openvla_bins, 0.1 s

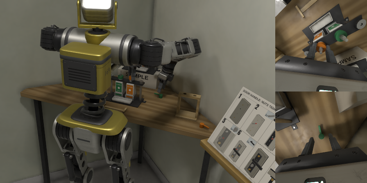R 141 -17 1790, -23 82 52, 46 -38 80, 49. L -34 -84 1716, -5 89 45, -42 -43 80, 31. Base. Camera 848, 5 -89 -45

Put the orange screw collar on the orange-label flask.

128 128 128 128 128 128 113 128 129 128 128 131 130 48 128 128 128
